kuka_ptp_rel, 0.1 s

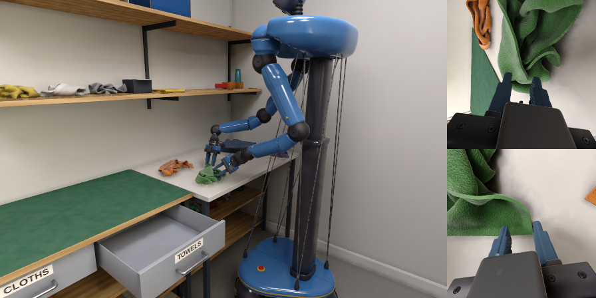R joints -32 28 50 17 -70 -65, 506 124 845, -2 31 -95, 100 5 0, 36. L joints -3 -39 106 -49 -20 -31, 335 259 868, 79 21 -57, -55 -15 -82, 30. Torso joints 796. Base. Camera -592 1381 1383, 60 -76 -25, -79 -62 1

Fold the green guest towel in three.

R: PTP_REL {A1 0.00, A2 0.06, A3 -0.12, A4 0.00, A5 0.05, A6 -0.01}
L: PTP_REL {A1 0.09, A2 0.03, A3 -0.02, A4 0.14, A5 0.05, A6 -0.17}
